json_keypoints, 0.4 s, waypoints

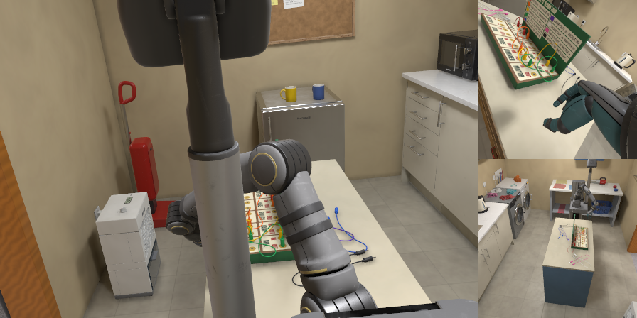R 444 207 128, 18 9 -98, 43 -90 0, 16, tips 13 19 104, 13 59 106, 5 37 62. Base. Camera -450 130 756, 93 1 -37, -3 -100 -9
{"arm": {"points": [421.8, 196.2, 245.6, 435.9, 223.0, 128.0, 451.3, 190.3, 128.0], "thumb": [12.6, 19.4, 104.5], "index": [12.9, 59.4, 105.6], "middle": [5.3, 36.9, 62.4]}, "base": [0.0, 0.0, 0.000]}

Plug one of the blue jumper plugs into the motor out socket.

{"arm": {"points": [421.7, 195.8, 245.7, 435.9, 222.4, 128.2, 451.3, 189.8, 128.2], "thumb": [12.7, 19.2, 104.7], "index": [12.8, 59.7, 105.6], "middle": [5.3, 36.9, 62.2]}, "base": [5.7, -119.5, 0.000]}
